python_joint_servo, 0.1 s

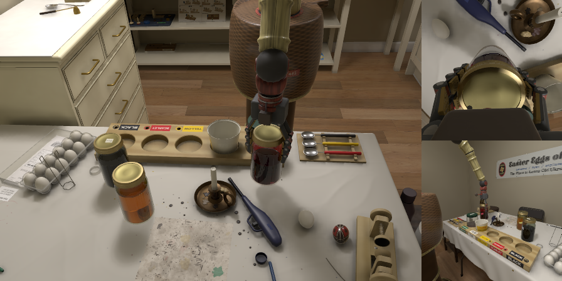R joints 23 34 37 78 0 31 13, 585 -237 153, -1 0 -100, -60 -80 0, 92. Torso joints 358. Camera 1325 -535 837, -77 14 -63, 22 97 -6
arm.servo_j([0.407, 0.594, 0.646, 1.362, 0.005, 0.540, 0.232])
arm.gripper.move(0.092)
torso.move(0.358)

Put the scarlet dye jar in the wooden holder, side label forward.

arm.servo_j([0.407, 0.587, 0.646, 1.367, 0.005, 0.541, 0.231])
arm.gripper.move(0.080)
